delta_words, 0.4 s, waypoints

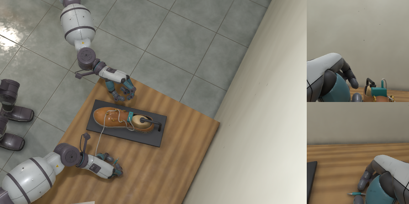R -87 1614 306, 39 86 33, 68 -3 -73, 6, tips 25 40 133, 26 78 135, 9 54 92. L -38 1500 557, 43 57 -70, -80 59 -1, 3, tips 24 -41 133, 27 -75 135, 8 -55 93. Base. Camera 1613, 5 94 34, 100 -5 0

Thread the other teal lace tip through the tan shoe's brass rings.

R down 3 tipaway 0 close 6t499504501i500495500m500500500 L right 1 down 1 tipaway 0 close 1t500500500i500500500m499501500 B500500500
